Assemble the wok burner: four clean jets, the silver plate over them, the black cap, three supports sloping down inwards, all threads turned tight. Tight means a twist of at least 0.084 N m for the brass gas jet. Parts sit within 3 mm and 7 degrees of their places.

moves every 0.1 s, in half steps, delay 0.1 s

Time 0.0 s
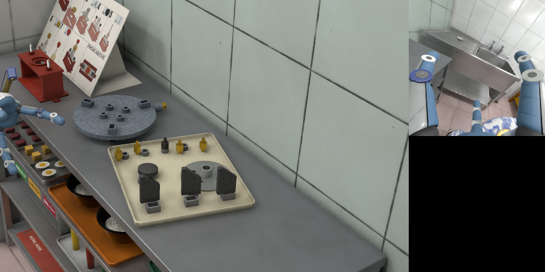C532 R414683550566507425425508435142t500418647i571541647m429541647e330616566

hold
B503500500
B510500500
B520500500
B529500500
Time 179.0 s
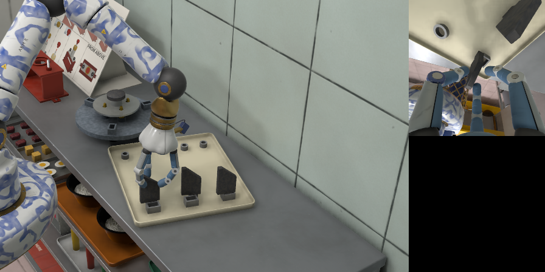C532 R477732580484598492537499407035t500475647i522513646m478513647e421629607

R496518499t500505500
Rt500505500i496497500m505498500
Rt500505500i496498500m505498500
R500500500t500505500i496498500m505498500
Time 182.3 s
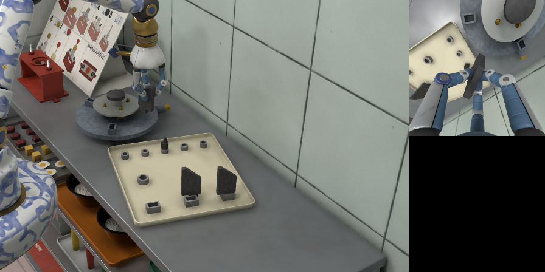C532 R471710660507600503547494588007t500484647i507506644m494506644e407624608

R491498619498400484500t500526484i494482491m505482492
R492504615497402486500
R493518602497412486500
R494532584496426487500
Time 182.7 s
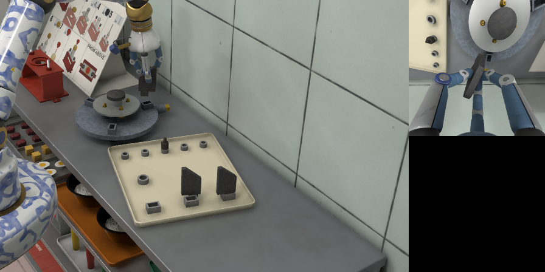C532 R470711684514599507478496597007t500484647i507506644m494506644e411634617

R498536551497448492500
R500530523498468493500
R501516504501486496500
R499504499
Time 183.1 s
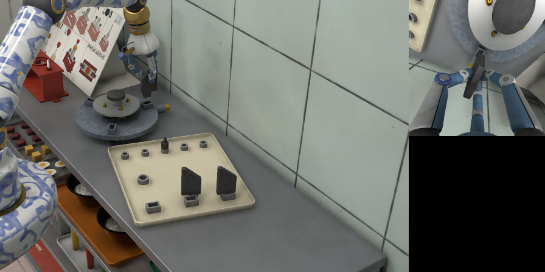C532 R469718691517598509452500588007t500484647i507506644m494506644e412640621

R499498499500500500500
R500498497
hold
R501498499
hold
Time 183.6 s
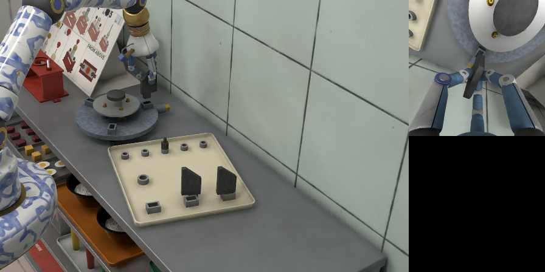C532 R469718691517598509452500588007t500484647i507506644m494506644e412640621

R500500500
R500504500499502499500
R500508500497502500500t500527483i495482492m504482492
R500512503
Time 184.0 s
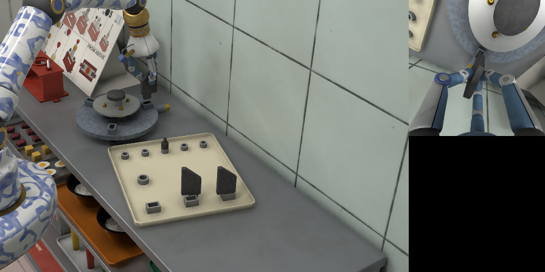C532 R469719691517598509453501588007t500484647i507506644m494506644e412640621

R501512501499500499500
R500510500499500499500
R499510499
R499510499
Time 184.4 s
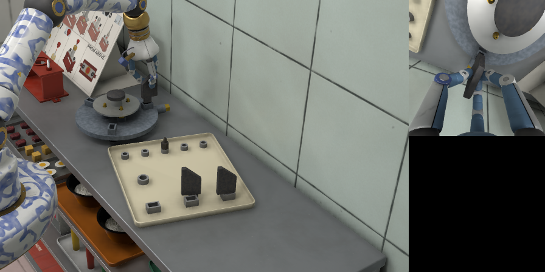C532 R470722692518598507453502588007t500484647i507506644m494506644e413642622

R499512499
R499512499
R500512500
R500510500
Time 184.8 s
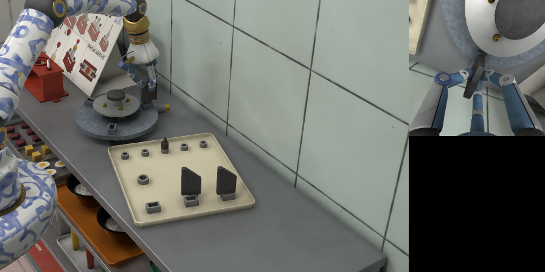C532 R469725692518598507453502588007t500484647i507506644m494506644e413643623

R500506500
R499502499
hold
hold
hold
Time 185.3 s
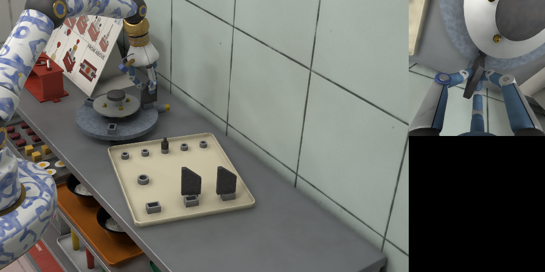C532 R469726691518598507453502588007t500484647i507506644m494506644e413643623

Rt500515493i496494497m504493497
Rt500501500i499500500m501500500
Rt500499500i501500500m499500500
Rt500498500i502500500m498500500
Rt500498499m498500499
Rt500498499i503501500m497501500
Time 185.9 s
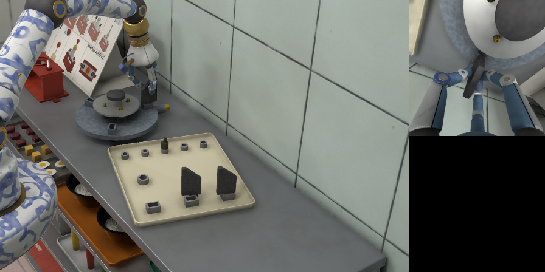C532 R469726692518598507453502588011t500481648i508508644m493508644e413643623

Rt500492499i511505501m488505501
Ri514506502m487505502
Rt500496500i511504502
hold
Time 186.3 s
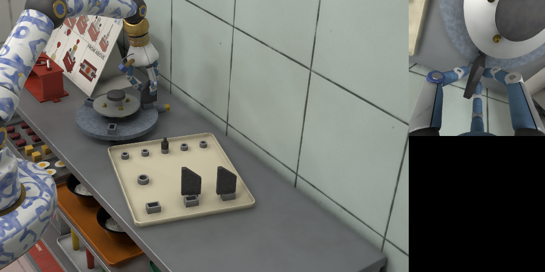C532 R469726691518598507453502588033t500474646i520512646m481512646e413643623

R500496500m497501501
R499482499
R494466497e489488497
R491448494
